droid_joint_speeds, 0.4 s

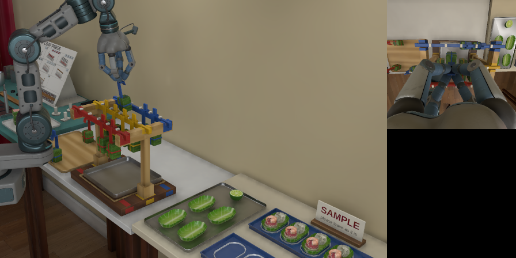R joints 5 -5 -8 76 11 102 100, 518 -19 401, 17 4 -98, -35 -93 -10, 10, tips 0 -15 156, 14 0 156, 0 14 156, -14 0 156. Torso joints 541. Base. Camera 235 -1571 879, 31 87 -39, 95 -32 3

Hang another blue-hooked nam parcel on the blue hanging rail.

[-0.14, 0.21, 0.34, 0.21, -0.45, -0.17, 0.37, 1.00, 0.000, 0.000, 0.000, 0.000, 0.000, 0.000, 0.000, 0.000, 0.000, 0.000, 0.000, 0.000, 0.000, 0.000, 0.000, 0.000]
